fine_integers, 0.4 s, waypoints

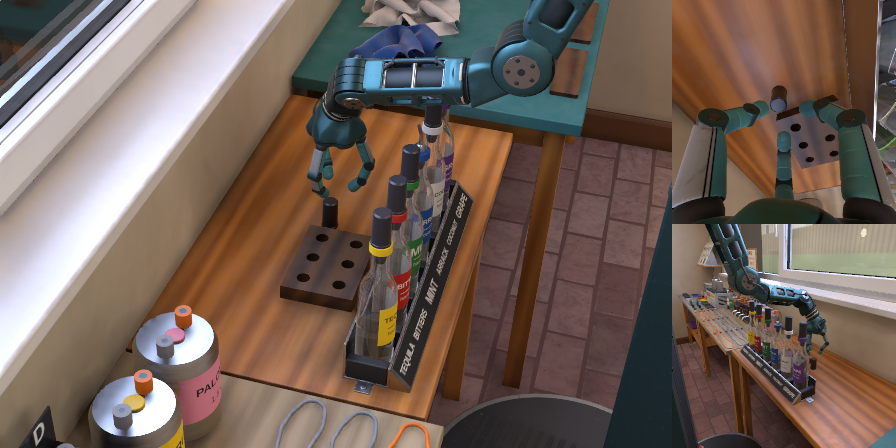R 481 30 96, -1 0 -100, -77 64 0, 43, tips 0 -30 152, 26 15 152, -25 15 152. Base. Camera -208 1405 1174, 36 -71 -60, -88 -46 3
48139,3022,9643,13367,-28342,16,4263,0,-2985,15228,2572,1485,15248,-2538,1465,15237,0,0,0

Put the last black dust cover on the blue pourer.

49057,2977,7603,13325,-28471,-27,4304,0,-2970,15239,2526,1482,15201,-2543,1526,15247,-4,-1,4
